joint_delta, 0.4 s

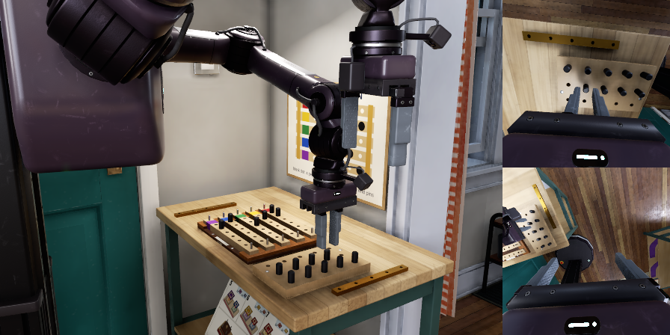R joints -41 134 58 123 -77 30 161, 400 -194 1131, 0 0 -100, 0 -100 0, 110. L joints 87 21 -109 89 -69 -3 -97, 469 65 882, 0 0 -100, -97 -25 0, 23. Torso joints 788. Base. Camera 69 -727 1252, 28 93 -24, 96 -29 -1

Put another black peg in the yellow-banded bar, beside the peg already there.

L496500497496504498496500 B500500500
